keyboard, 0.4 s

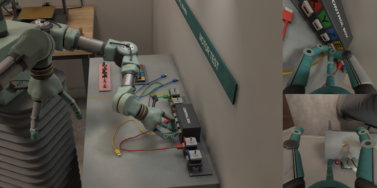R -272 618 817, 0 100 0, 36 0 93, 142, tips 0 -82 147, 71 41 147, -71 41 147. L 118 860 1054, 79 61 9, 61 -79 7, 3, tips 0 0 143, 12 -6 146, -14 -5 146. Base. Camera 914, -1 55 84, 100 1 0

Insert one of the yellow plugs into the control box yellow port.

L> f2 x3 index -1 0 0 middle 1 0 -1
